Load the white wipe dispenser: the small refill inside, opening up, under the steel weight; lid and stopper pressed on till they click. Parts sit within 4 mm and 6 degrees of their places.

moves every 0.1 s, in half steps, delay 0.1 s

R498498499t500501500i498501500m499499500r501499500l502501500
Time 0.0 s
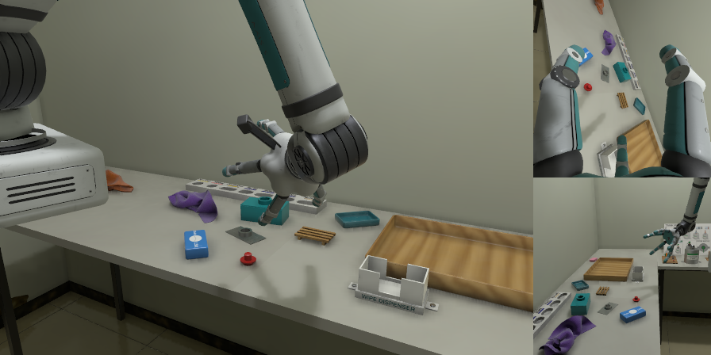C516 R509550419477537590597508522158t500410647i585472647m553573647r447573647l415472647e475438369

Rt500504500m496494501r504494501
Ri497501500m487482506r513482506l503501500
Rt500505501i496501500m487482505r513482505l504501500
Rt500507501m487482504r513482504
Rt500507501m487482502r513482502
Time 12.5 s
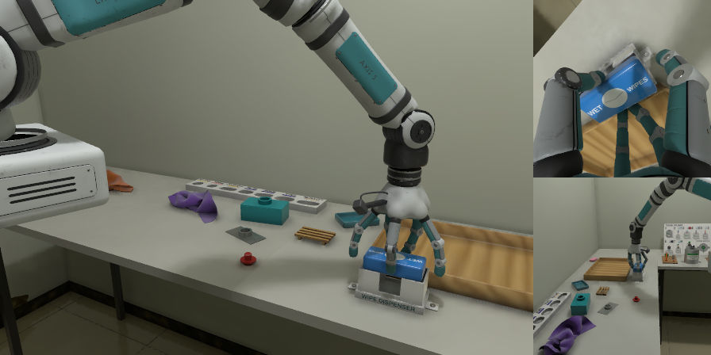C516 R568596426502600503548497588042t500447647i580474647m509514649r491514649l420474647e492468401

R498536499
R498536499
R498528499
R498520499
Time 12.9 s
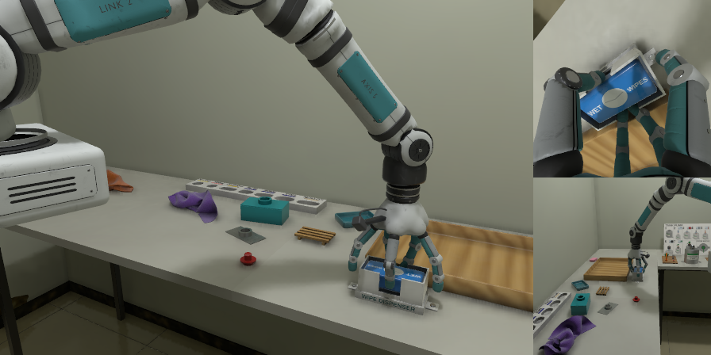C516 R568604426502600503548497588042t500447647i580474647m509514649r491514649l420474647e494474402

hold
hold
hold
R498500499t500491500m503501500r497501500
Rt500490500
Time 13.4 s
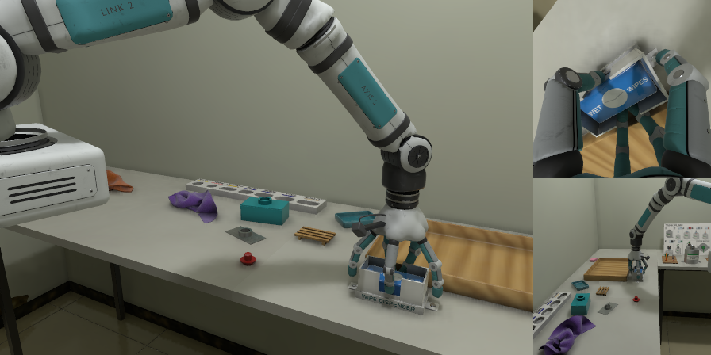C516 R568605426502600503548497588042t500447647i580474647m509514649r491514649l420474647e494475402

Rt500490500m504500500r496500500
Rt500491500m502502500r498501500
Rt500497500m501502500r498502500
Rt500500499m500503500r499502500
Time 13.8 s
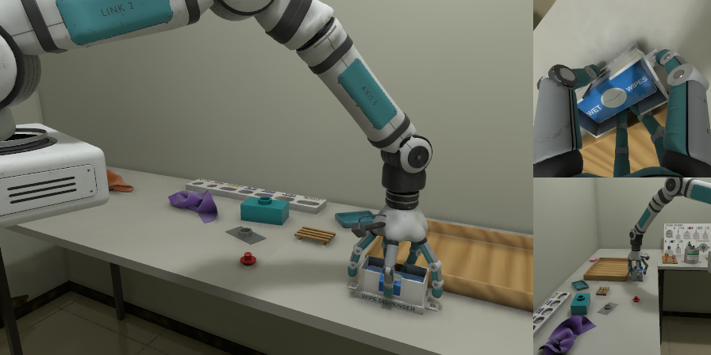C516 R568605426502600503548497588054t500435647i580474647m513516649r488516649l420474647e494475402

Rt500502500m501503500r499503500
hold
Rt500501500r499502500
Rm500500499
Rr500500499
Rm499499499
R498496499m499499499r500499499
R498484499m499499499r501499499
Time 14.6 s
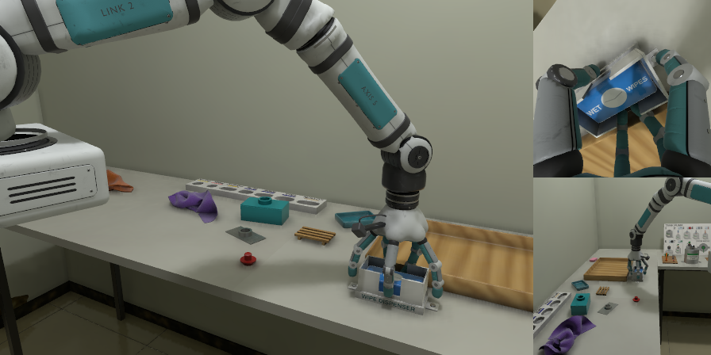C516 R568605426502600503548497588055t500437647i580474647m513518648r487518648l420474647e494475402

R498470499m499499499
R498456499
R498450499
R498454499
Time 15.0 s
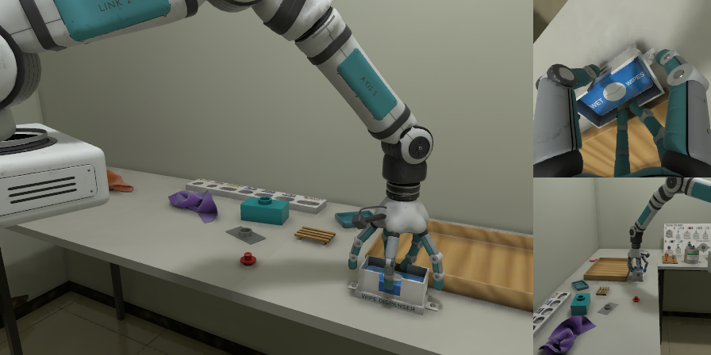C516 R568599426502600503548497588054t500437647i580474647m512517647r488517647l420474647e492469401

R498468499t500501500
R498482499
hold
hold
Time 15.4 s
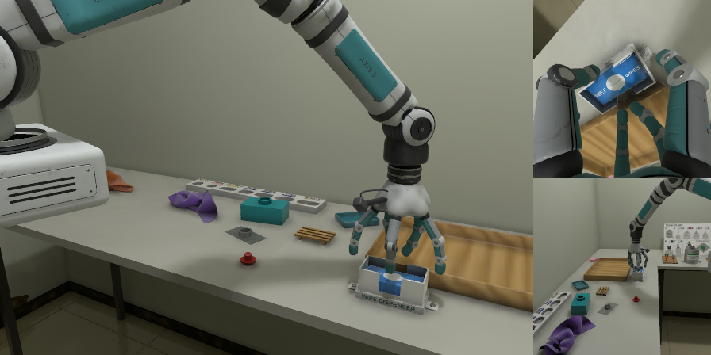C516 R568593426502600503548497588053t500438647i580474647m512517647r488517647l420474647e491466401

hold
R496482502501500498500t500504500i497501500m512516500r488516500l502501500
R491466506502500497500t500507500i494502500l506502500
R475458518501500491500t500510500i491503500l509503500
